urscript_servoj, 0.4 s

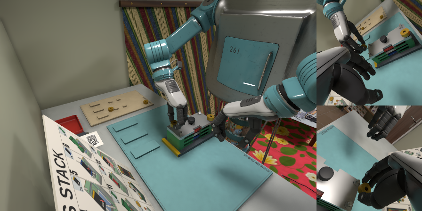R joints 57 19 -55 95 66 -75 -22, 463 4 124, 0 -1 -100, 17 99 -1, 18, tips 14 30 124, 23 62 125, 6 63 125. L joints 36 43 -27 120 73 -83 -23, 414 172 152, 0 0 -100, -34 94 0, 33, tips 15 -23 125, 24 -71 126, 7 -71 125. Torso joints 321. Base. Camera 752 322 443, -49 -70 -52, -82 57 0
servoj([0.9884, 0.3263, -0.9516, 1.6585, 1.1470, -1.3112, -0.3894]) # right
rq_move(207) # right
set_thumb([0.014, 0.030, 0.124]) # right
set_index([0.023, 0.062, 0.125]) # right
set_middle([0.006, 0.063, 0.125]) # right
servoj([0.6200, 0.7475, -0.4651, 2.0926, 1.2671, -1.4573, -0.3959]) # left
rq_move(168) # left
set_thumb([0.015, -0.023, 0.125]) # left
set_index([0.024, -0.071, 0.126]) # left
set_middle([0.007, -0.071, 0.125]) # left
set_torso([0.321])
set_base([0.000, 0.000, 0.0000])

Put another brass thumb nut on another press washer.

servoj([0.9909, 0.2634, -0.9836, 1.5996, 1.1585, -1.2980, -0.4592]) # right
rq_move(247) # right
set_thumb([0.015, 0.043, 0.120]) # right
set_index([0.023, 0.057, 0.123]) # right
set_middle([0.006, 0.056, 0.123]) # right
servoj([0.6185, 0.7483, -0.4638, 2.0925, 1.2684, -1.4560, -0.3971]) # left
set_index([0.024, -0.072, 0.126]) # left
